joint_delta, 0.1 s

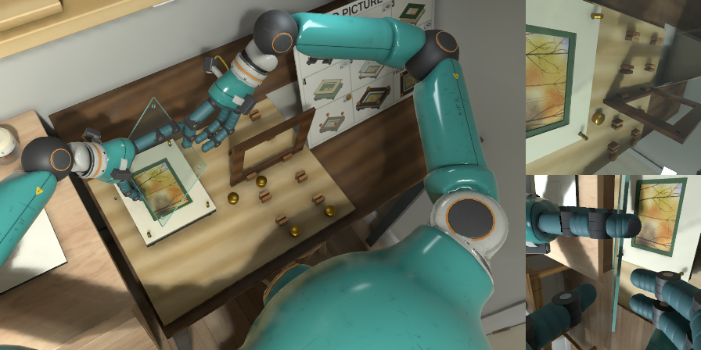R joints 106 61 -60 105 117 -63 151, 467 14 1028, -7 67 -74, 8 -74 -67, 26, tips 0 -22 145, 12 22 146, -12 21 147. L joints 93 73 -66 105 -55 51 -44, 509 74 943, 2 -74 -67, 10 -66 74, 126, tips 0 88 137, 12 -88 137, -12 -88 137. Torso joints 406. Base. Camera 63 218 1728, 36 -34 -87, -54 -83 10

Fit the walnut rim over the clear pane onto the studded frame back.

R507521524469540413400501t500499500i500501500m500501500 L548490461504443529551500t500496503i500503501m500505502 B500500500
